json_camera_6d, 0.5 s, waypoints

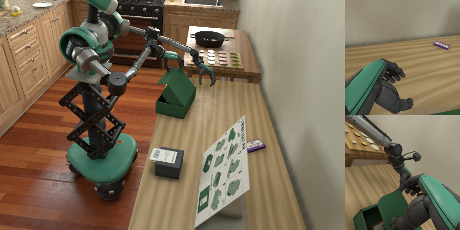R 11 -294 1682, 23 73 64, 90 -41 15, 68, tips 15 5 124, 21 88 125, 4 88 125, -13 89 122, -27 87 110. L 216 -203 1752, -15 98 -11, -98 -14 13, 52, tips 15 -13 125, 21 -80 125, 4 -80 125, -13 -81 122, -28 -83 110. Base. Camera 935, 5 -82 -57
{"right": {"position": [0.011, -0.294, 1.682], "rotation": [-0.377, -0.542, 0.751, 0.898, -0.413, 0.153], "gripper": 0.068, "thumb": [0.015, 0.005, 0.124], "index": [0.021, 0.088, 0.125], "middle": [0.004, 0.088, 0.125], "ring": [-0.013, 0.089, 0.122], "little": [-0.027, 0.087, 0.110]}, "left": {"position": [0.216, -0.203, 1.752], "rotation": [-0.115, -0.128, -0.985, -0.981, -0.138, 0.133], "gripper": 0.052, "thumb": [0.015, -0.013, 0.125], "index": [0.021, -0.080, 0.125], "middle": [0.004, -0.080, 0.125], "ring": [-0.013, -0.081, 0.122], "little": [-0.028, -0.083, 0.110]}, "base": [0.000, 0.000, 0.000]}

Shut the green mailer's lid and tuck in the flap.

{"right": {"position": [0.011, -0.293, 1.682], "rotation": [-0.377, -0.545, 0.749, 0.897, -0.417, 0.149], "gripper": 0.067, "thumb": [0.015, 0.006, 0.125], "index": [0.021, 0.088, 0.125], "middle": [0.004, 0.088, 0.125], "ring": [-0.013, 0.088, 0.122], "little": [-0.028, 0.090, 0.108]}, "left": {"position": [0.193, -0.124, 1.725], "rotation": [-0.150, -0.114, -0.982, -0.971, -0.170, 0.168], "gripper": 0.052, "thumb": [0.015, -0.013, 0.124], "index": [0.021, -0.081, 0.126], "middle": [0.004, -0.080, 0.125], "ring": [-0.013, -0.081, 0.122], "little": [-0.028, -0.083, 0.110]}, "base": [0.000, 0.000, 0.000]}
